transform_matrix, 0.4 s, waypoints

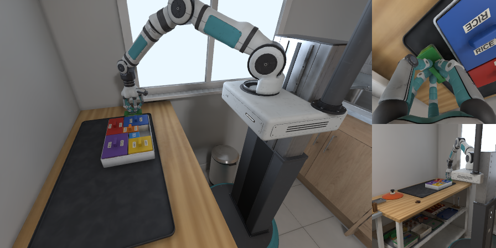R 584 -382 951, 0 0 -100, 100 4 0, 20, tips 0 -19 144, 13 -2 146, 13 13 145, -12 12 145, -11 -2 147. Base. Camera 476 544 1428, -18 -82 -55, -98 21 1
matrix: -0.039 0.999 -0.004 0.584 0.999 0.039 0.003 -0.382 0.004 -0.004 -1.000 0.951; gripper: 0.020; thumb: 0.000 -0.019 0.144; index: 0.013 -0.002 0.146; middle: 0.013 0.013 0.145; ring: -0.012 0.012 0.145; little: -0.011 -0.002 0.147
base: 0.000 0.000 0.000

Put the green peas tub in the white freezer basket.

matrix: -0.013 1.000 0.002 0.583 1.000 0.013 0.001 -0.379 0.001 0.002 -1.000 0.994; gripper: 0.005; thumb: 0.000 -0.014 0.142; index: -0.002 -0.004 0.138; middle: 0.003 0.012 0.141; ring: -0.002 0.010 0.141; little: 0.005 -0.004 0.138
